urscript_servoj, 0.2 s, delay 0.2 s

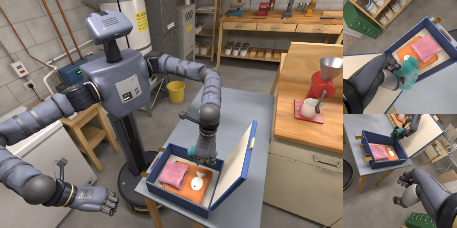R joints 106 87 -110 106 116 -58 -46, 450 -372 232, 0 1 -100, 54 84 0, 41, tips 15 19 124, 21 75 125, 4 75 125, -13 75 122, -27 77 109. L joints 89 15 -86 72 89 -87 -13, 563 43 234, -18 47 -86, -30 81 50, 14, tips 15 -35 123, 21 -64 124, 4 -65 125, -13 -61 122, -28 -63 109. Torso joints 743. Base. Camera 844 -348 854, -59 49 -64, 69 72 -9
servoj([1.8511, 1.5114, -1.9137, 1.8548, 2.0259, -1.0169, -0.8084]) # right
rq_move(147) # right
set_thumb([0.015, 0.019, 0.124]) # right
set_index([0.021, 0.075, 0.125]) # right
set_middle([0.004, 0.075, 0.125]) # right
set_ring([-0.013, 0.075, 0.122]) # right
set_little([-0.027, 0.077, 0.109]) # right
servoj([1.5529, 0.2576, -1.5001, 1.2529, 1.5616, -1.5146, -0.2223]) # left
rq_move(218) # left
set_thumb([0.015, -0.035, 0.123]) # left
set_index([0.021, -0.064, 0.124]) # left
set_middle([0.004, -0.065, 0.125]) # left
set_ring([-0.013, -0.061, 0.122]) # left
set_little([-0.028, -0.063, 0.109]) # left
set_torso([0.743])
set_base([0.000, 0.000, 0.0000])

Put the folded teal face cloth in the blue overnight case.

servoj([1.8511, 1.5111, -1.9140, 1.8538, 2.0264, -1.0168, -0.8093]) # right
rq_move(146) # right
set_index([0.021, 0.074, 0.125]) # right
servoj([1.5369, 0.2448, -1.4971, 1.2388, 1.5613, -1.5014, -0.2858]) # left
rq_move(255) # left
set_thumb([0.016, -0.040, 0.122]) # left
set_index([0.021, -0.060, 0.124]) # left
set_middle([0.004, -0.064, 0.124]) # left
set_little([-0.028, -0.064, 0.109]) # left
set_base([0.000, 0.000, -0.0006])
